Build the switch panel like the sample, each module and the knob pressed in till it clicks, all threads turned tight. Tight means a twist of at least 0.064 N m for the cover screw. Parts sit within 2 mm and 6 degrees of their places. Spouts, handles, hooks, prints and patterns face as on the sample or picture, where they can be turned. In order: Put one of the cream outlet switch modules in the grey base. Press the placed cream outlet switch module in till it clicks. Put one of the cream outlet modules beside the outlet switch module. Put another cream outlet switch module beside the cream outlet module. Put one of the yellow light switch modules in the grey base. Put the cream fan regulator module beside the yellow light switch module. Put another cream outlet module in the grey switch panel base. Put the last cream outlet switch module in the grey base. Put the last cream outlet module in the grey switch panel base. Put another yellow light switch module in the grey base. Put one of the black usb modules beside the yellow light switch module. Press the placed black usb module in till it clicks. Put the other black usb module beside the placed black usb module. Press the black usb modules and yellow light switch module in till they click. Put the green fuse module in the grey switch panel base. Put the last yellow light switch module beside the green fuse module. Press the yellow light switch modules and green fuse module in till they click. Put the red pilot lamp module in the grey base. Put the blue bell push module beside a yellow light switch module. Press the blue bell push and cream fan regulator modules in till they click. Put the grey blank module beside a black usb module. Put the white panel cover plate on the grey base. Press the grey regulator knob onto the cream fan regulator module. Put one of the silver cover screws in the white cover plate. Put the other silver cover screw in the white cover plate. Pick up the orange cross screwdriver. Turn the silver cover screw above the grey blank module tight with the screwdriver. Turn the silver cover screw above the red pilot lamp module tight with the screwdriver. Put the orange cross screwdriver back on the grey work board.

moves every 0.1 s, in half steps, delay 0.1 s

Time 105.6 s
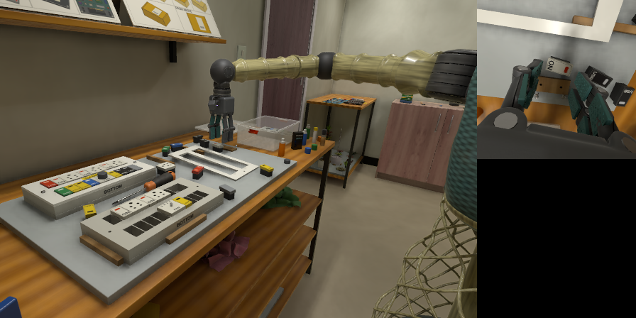C520 R487567507500600499425500566053e593501564

R501518498
R501516498
R503512499
hold
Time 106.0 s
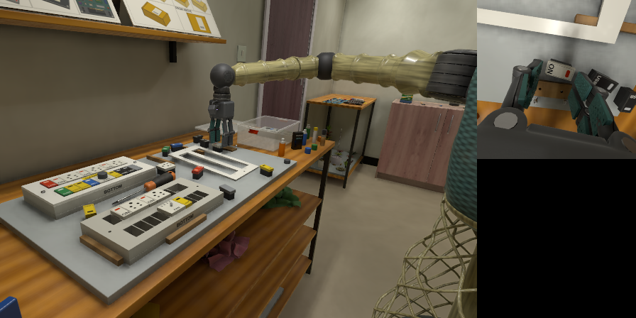C520 R487571506500600500425500566053e593502564

hold
R501498498502500501479
hold
R501498498500500500500
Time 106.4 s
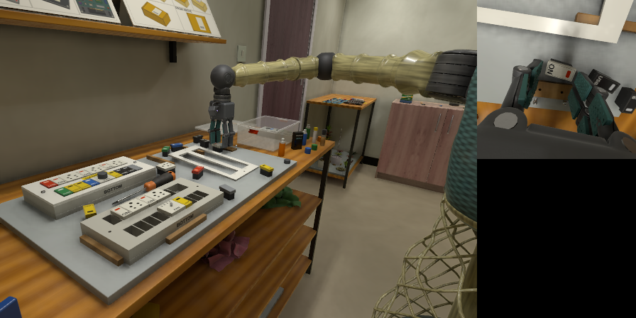C520 R487572506500600500425500566049e593502564

hold
R500500500
hold
hold
R501488498
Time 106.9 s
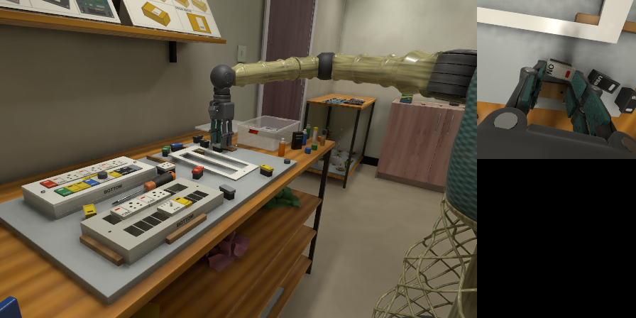C520 R487571507500600500425500566041e593502564

R501474498
R498458489
R494450473500498500500
R490454450
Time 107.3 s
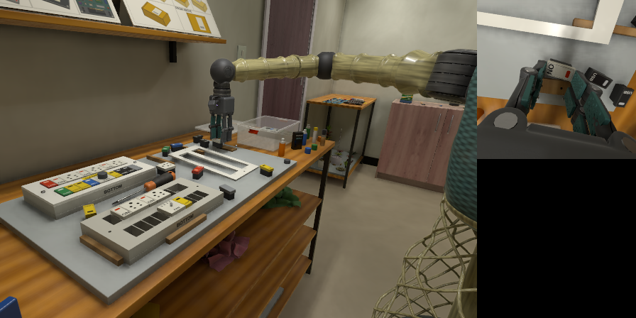C520 R487565505500600500425500566041e593501563

R486466430500496500500
R481480407
R478492391500496500500
R477500387500494500500e432492458
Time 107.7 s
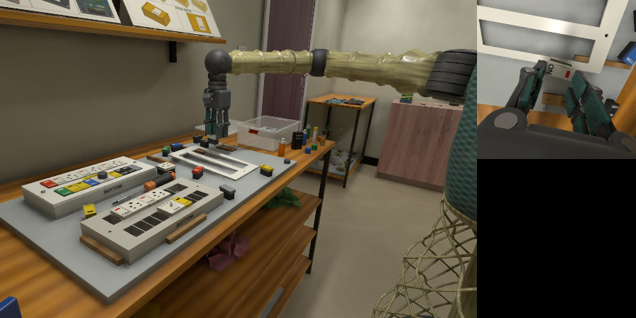C520 R483559489500600500423500564041e584498559

R479500389500494500500e429500453
R478500391500496500500
R475500392499496502500
R475502392
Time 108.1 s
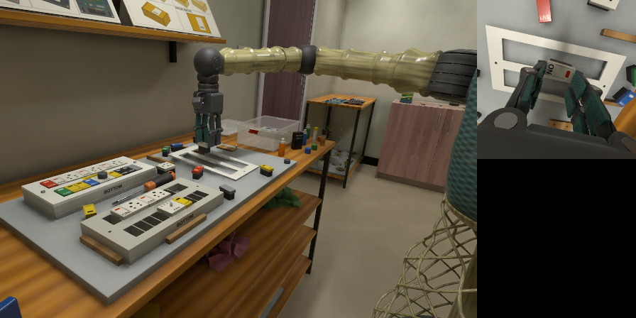C520 R478559464500600500421500561041e568497548

R478500391500496500500
R477498389500496500500
R477498389499496502500
R478498391497496501500e440500429
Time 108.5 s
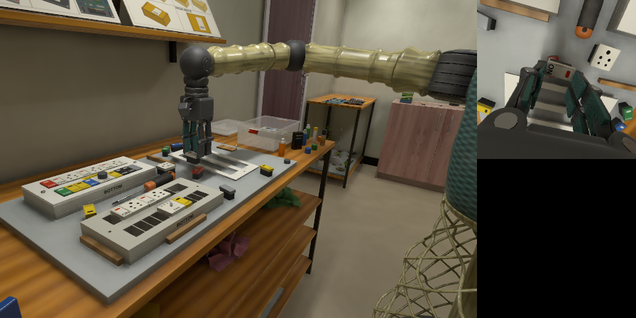C520 R473559440500600501419500558041e553494534

R479498389497496501500e440502422
R478500391500496500500e443498419
R479498395500496500500e447496419
R483498414499496502500e458498431
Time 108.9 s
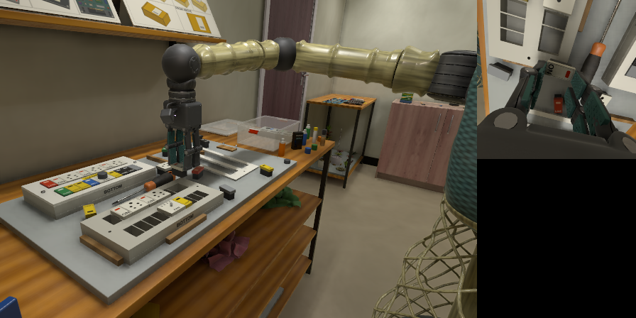C520 R468559416501600500417501556041e539493516

R487500432499496502500
R492506455499496502500
R494508473
R498504489
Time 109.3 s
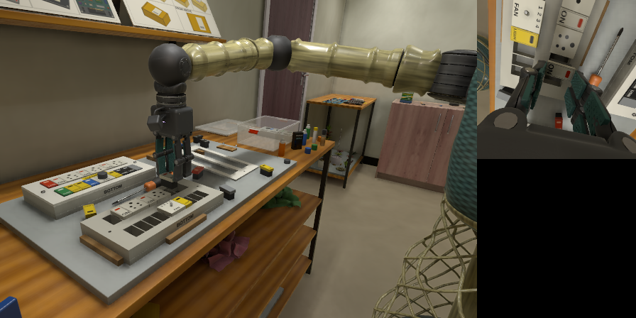C520 R466560403500600501416500553041e532493504

R499500496
hold
hold
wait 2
R501498503
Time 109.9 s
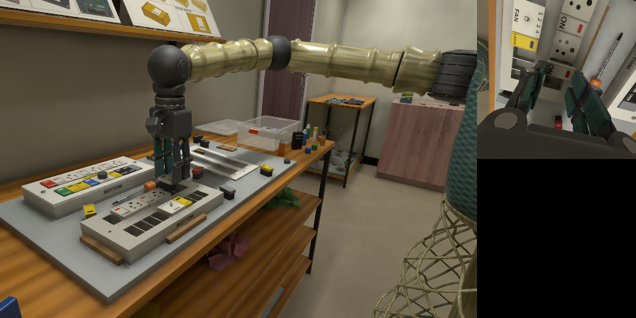C520 R465561402500600500415500553041e531493503

hold
hold
hold
R501504498
R501508498
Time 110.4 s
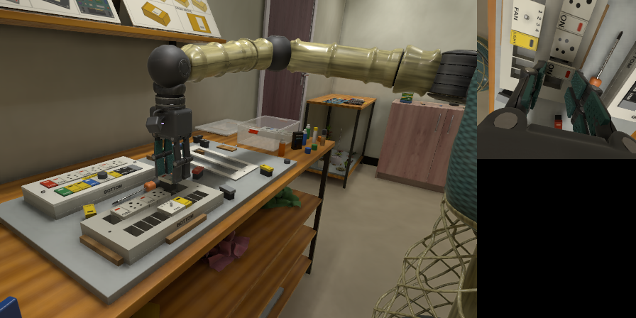C520 R465561402500600500415500553041e531493503

R500512500
R502512501
R502516501
R501518498
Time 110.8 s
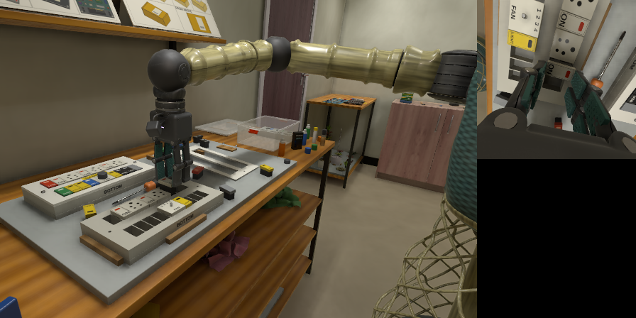C520 R465563402500600500415500553041e531494503

R501516498
hold
R502504501
hold
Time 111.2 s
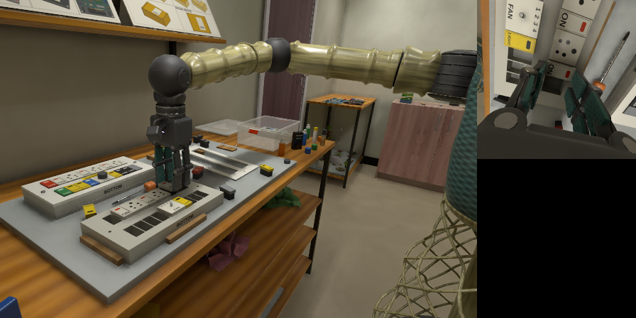C520 R465565402500600500415500553041e531495503

R502506501
R502514501
R502526501
R502534501
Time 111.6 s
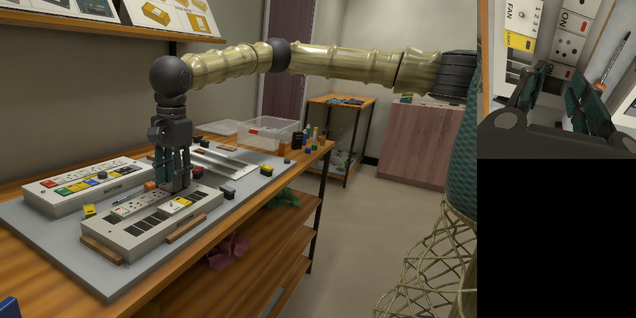C520 R465567402499600500415500553041e531495503

R502534501
R502534501
hold
R501528503
hold
R501526503
R500514500
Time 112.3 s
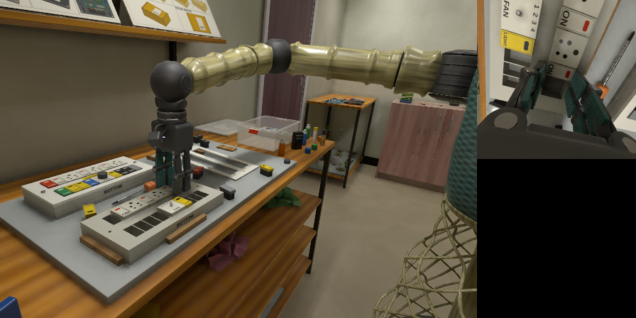C520 R465568402499600499416499554041e531496503

R500502500501500496510
R500498500501500498507
hold
R502496501
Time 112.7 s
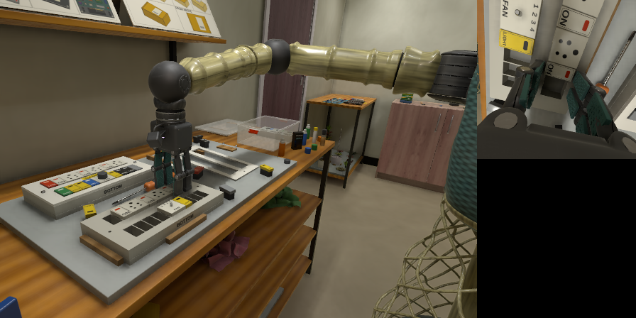C520 R465568402500600500416500554051e531496503

hold
R500488500e500500500
R500478500500498500505e500498500
R499480502500492500500
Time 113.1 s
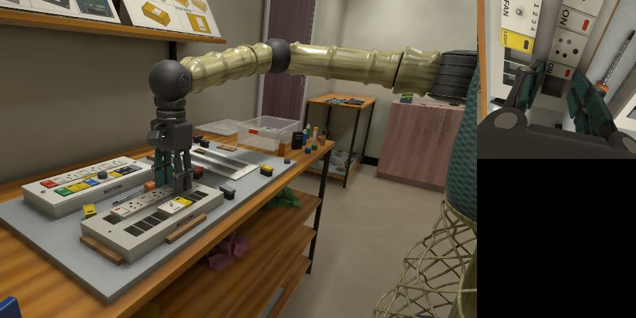C520 R465567402500600500416500553048e531496503

R497490508500484500500
R494498517500476500500
R492500525500468500500
R489500532500464500500
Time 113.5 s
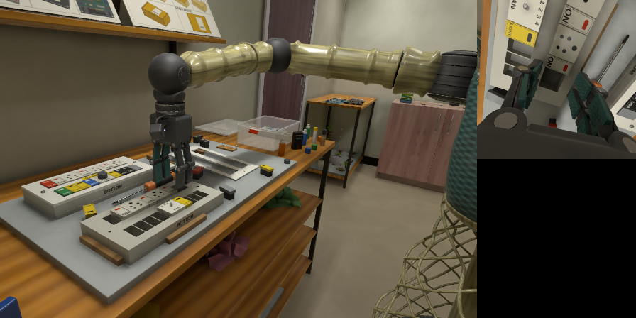C520 R465564404500600500410500543053e532495504

R487500538500464500500
R486500542500464500500
R485500539500464500500
R485500539500464500500
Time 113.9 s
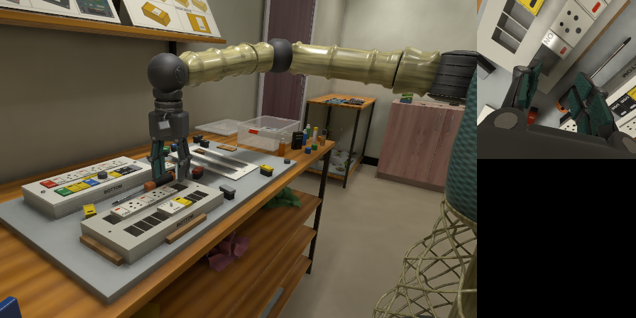C520 R462565413500600499401500517053e534495509

R486498540500464500500e512508521
R486498540502466501500e511506518
R486500540502466501500e509504516
R485500539500464500500e509502516
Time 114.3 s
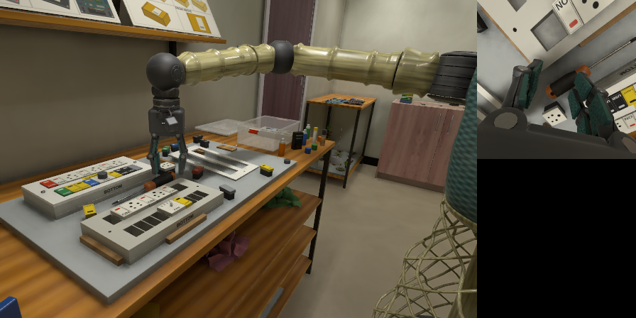C520 R458564421500600500401500490053e537496513

R486500540500464500500e509502516
R486498540500466500500e509504516
R486500540500466500500
R485500539500464500500
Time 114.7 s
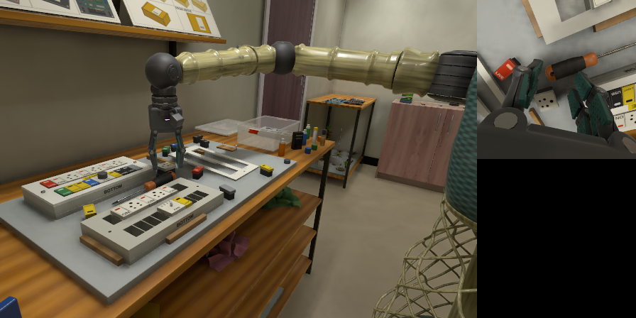C520 R455565430500600500407500463053e539497517

R485498539500464500500
R486498540500464500500
R487498538502464501500
R489500532502464501500
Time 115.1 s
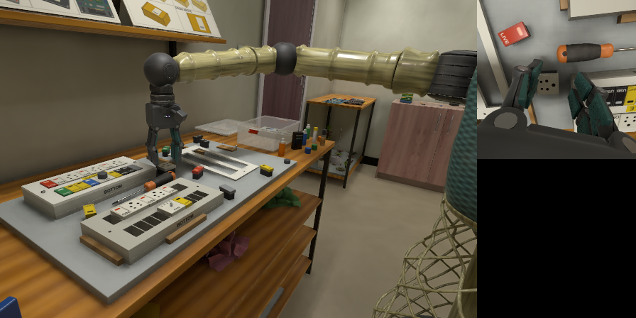C520 R451565439500600499420500439053e541497520

R492502523500466500500
R495506515500474500500
R497508509500482500500
R499506504500490500500
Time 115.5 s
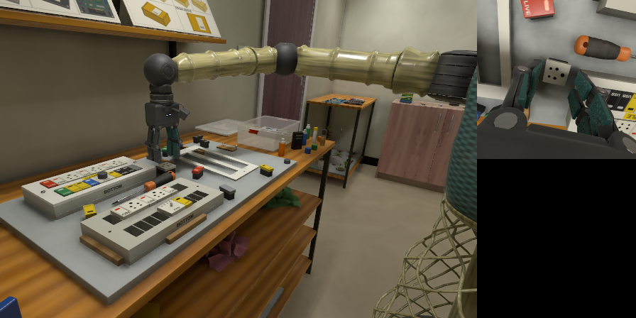C520 R449565445500600500438500422053e542497522

hold
hold
hold
hold
hold
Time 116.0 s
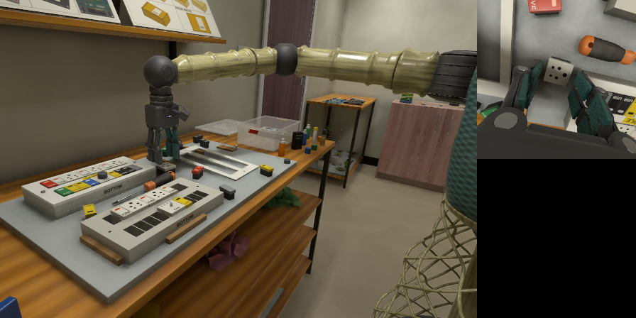C520 R449566446500600500441500419053e542498522

R501498496
hold
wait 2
R500506500
R502512501
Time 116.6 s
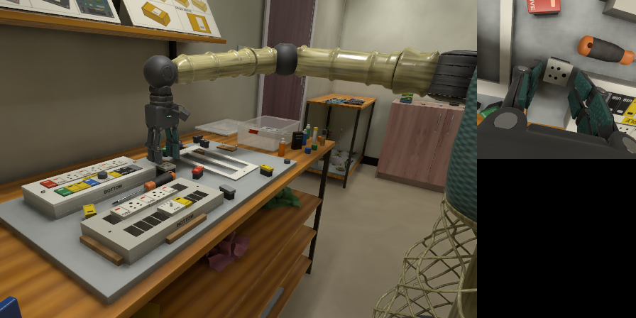C520 R449566445500600500441500419053e542498522

R503518499
R501518498
R501516498
R501510498
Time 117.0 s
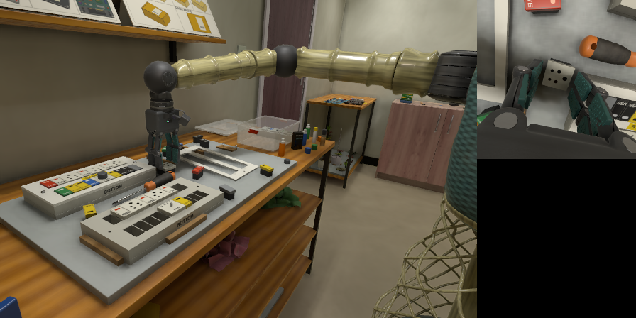C520 R449570445500600500441500419053e542499521

hold
R502500501
R502500501500500500479
hold
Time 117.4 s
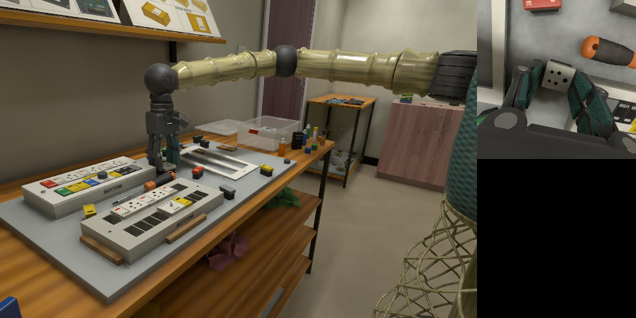C520 R449571446500600500441500419053e542499521

hold
R501500498
hold
hold
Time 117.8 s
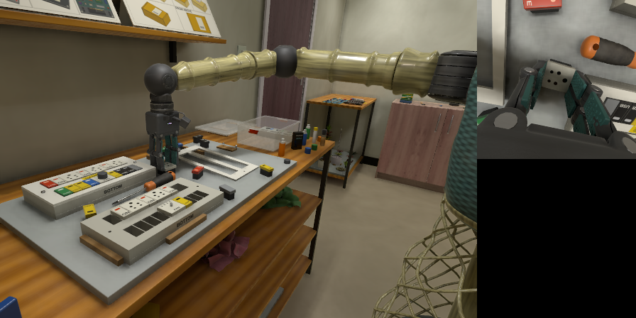C520 R449571446500600500441500419041e542499521

R501488498
R501478498500504500500e503500503
R501482498502532501500
R500492500502564501500
R500496500500586500500
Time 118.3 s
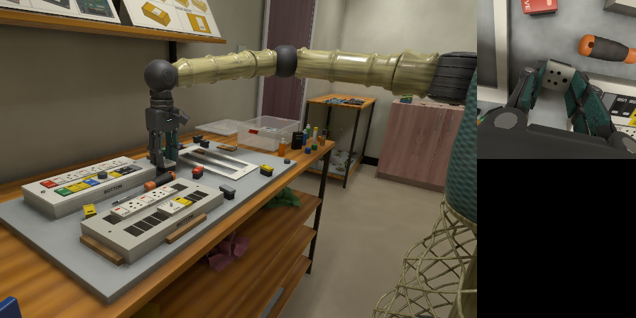C520 R449569445500600500433500426041e542499521

R501498498500596500500
R501498498500594500500e500500500
R501496496500582500500
R505480491502554501500
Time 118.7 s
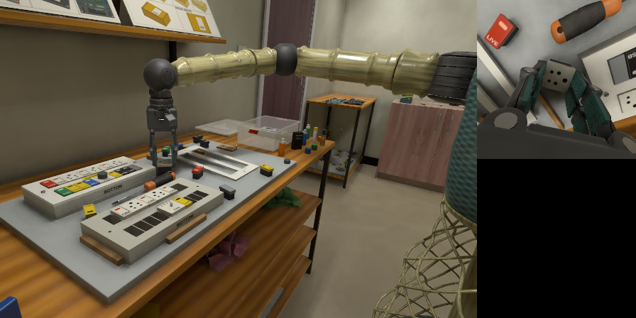C520 R449568445500600500401500484041e542498521

R511458480501528503500
R520454460500520500500
R529466440500522500500e492490487
R536482419500524500500e484496478
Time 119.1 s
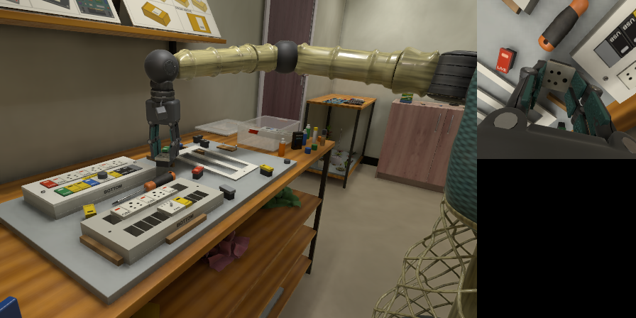C520 R451562441500600500401500515041e542495521

R544494409500526500500e482496473
R547496404500526500500e479494468
R547498406500526500500e477496463
R539498418498526499500e480494466
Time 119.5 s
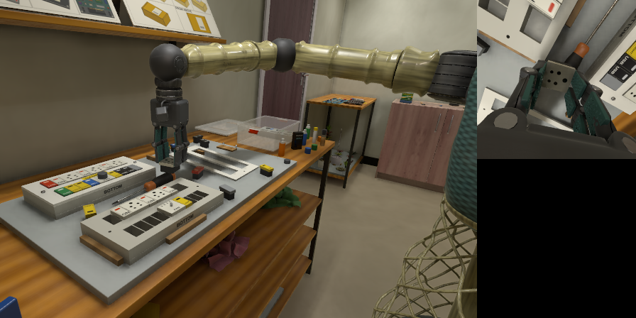C520 R461559422499600500406499533041e538494515

R530502436499524497500e481498468
R521504458500520500500e489502482
R513508475500516500500
R506506487
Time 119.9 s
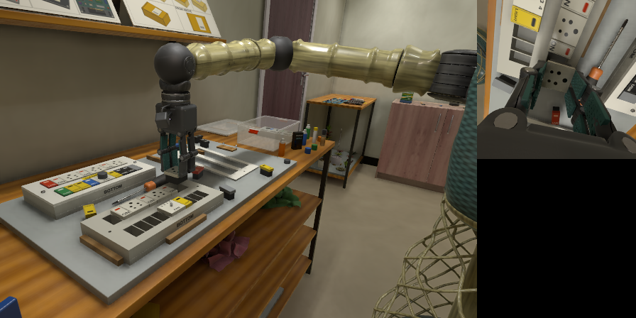C520 R467560408500600500413500550041e534493508

hold
R501500498
hold
hold
R500502500
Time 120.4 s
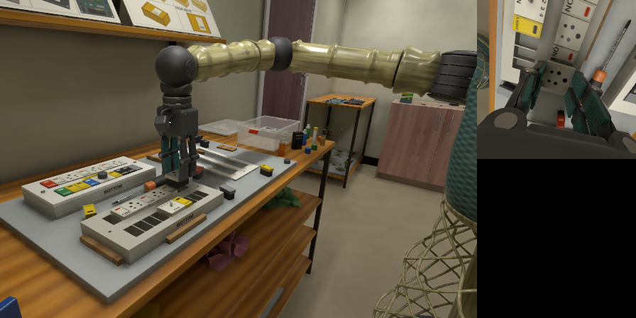C520 R468561406500600500415500553041e534494507

R500506500
R500510500
R501512498
R501516498
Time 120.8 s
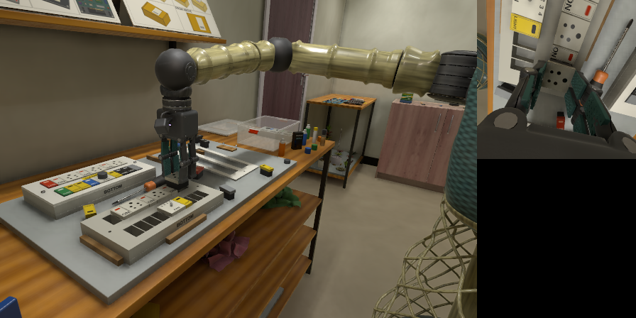C520 R468563407500600500415500553041e534494507

R501518498
R503514499
hold
hold
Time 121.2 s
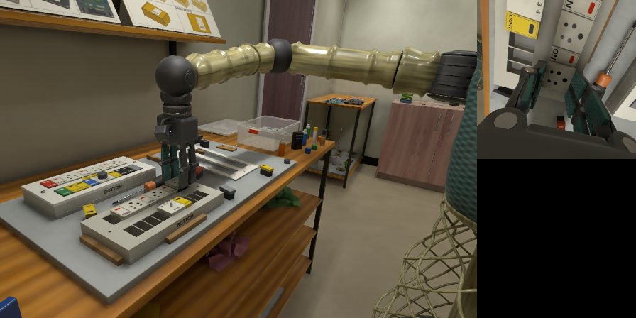C520 R468566406500600500415500553041e533495507

hold
R501510498
R500522500
R502532501500500500500
R501528498
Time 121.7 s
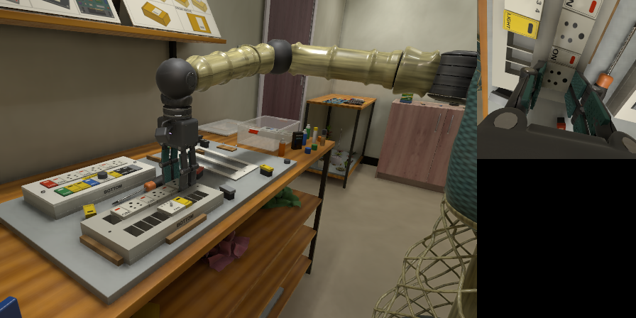C520 R468568406500600500415500553041e533496507

R503528499
hold
hold
hold
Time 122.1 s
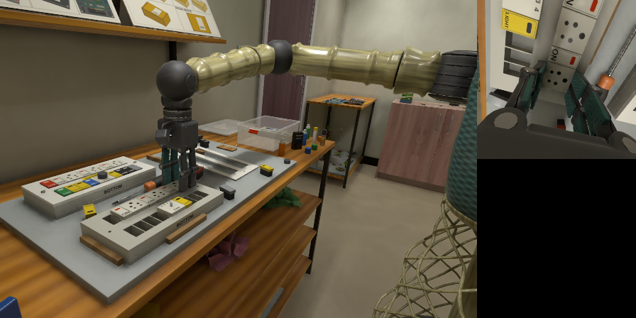C520 R468568407500600499415500553041e533496507

R501514498
R501502498502500501510
R502498501502500501507
hold
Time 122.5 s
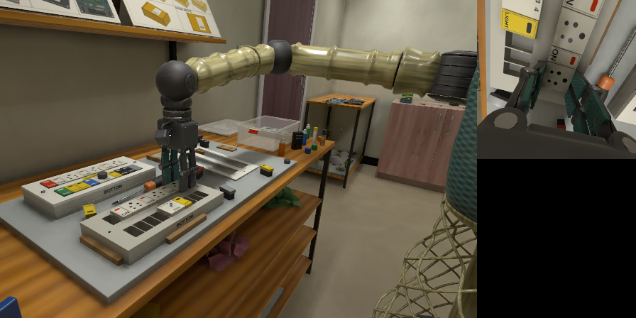C520 R468568406500600499415500553047e534496507

hold
R501496498
R501488498
R502480501500502500505
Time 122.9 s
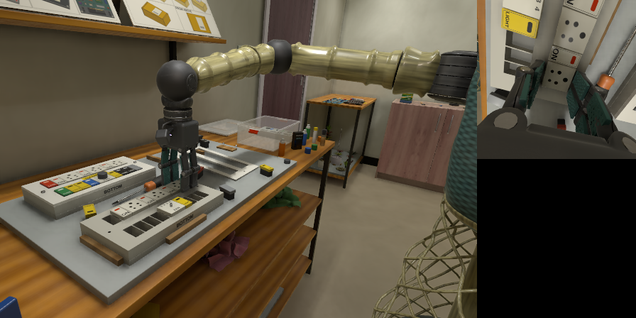C520 R468568406500600500415500553048e533496507

R509482505
R519490513500504500500
R536496529500508500500e521502537
R555498542500510500500e535506558
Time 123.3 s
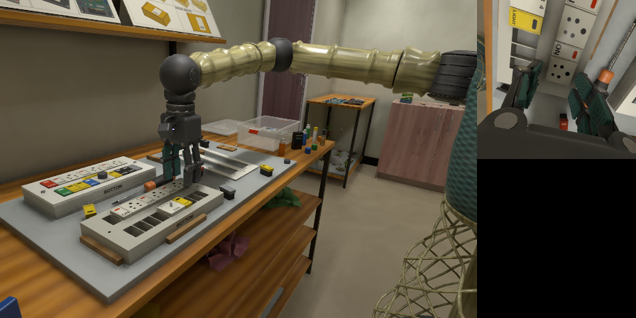C520 R470565408500600500416500555053e535494509

R572498554500512500500e546504571
R582498562501512498500e553502575
R587500566501510498500e563504583
R589500568501510498500e566506580
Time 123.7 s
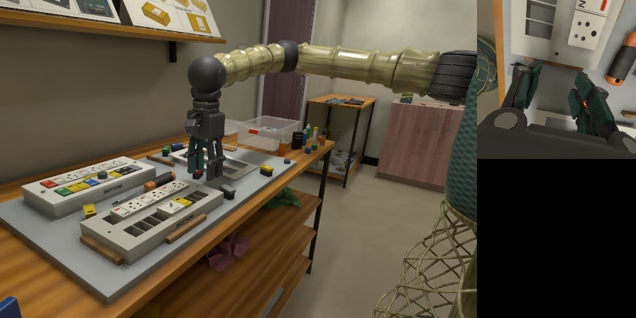C520 R485564419499600500421499562053e544495524

R589500568501512498500
R589498568501512498500
R589498566501510498500
R586500563501510498500
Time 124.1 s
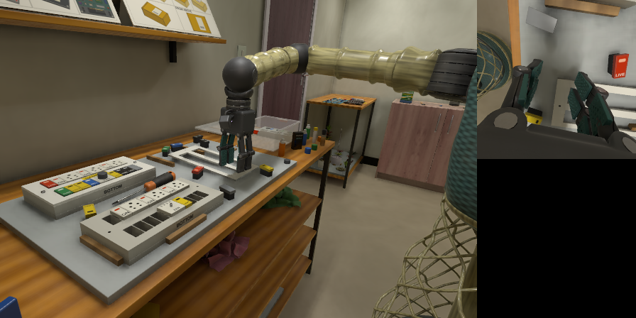C520 R504564434499600500427499568053e560496541

R570502554501512498500
R555504542501512498500e556516540
R537506527501508498500
R522508516501506498500
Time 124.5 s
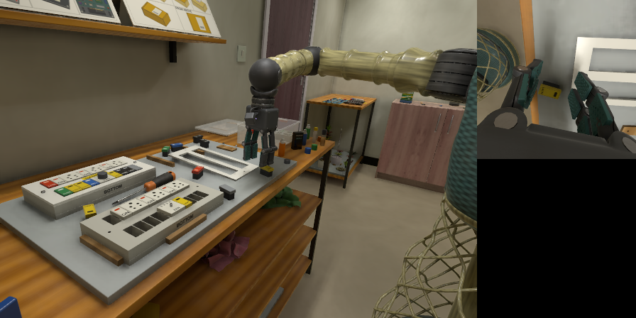C520 R520565446499600500433500574053e575498553

R509504505
R504502501
hold
R500500500
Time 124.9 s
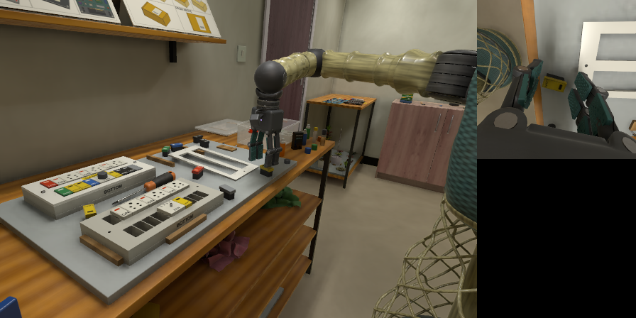C520 R523566449500600500435500576053e578499556

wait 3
R500500500
hold
hold
R501500498
hold
R501502498
R502510501
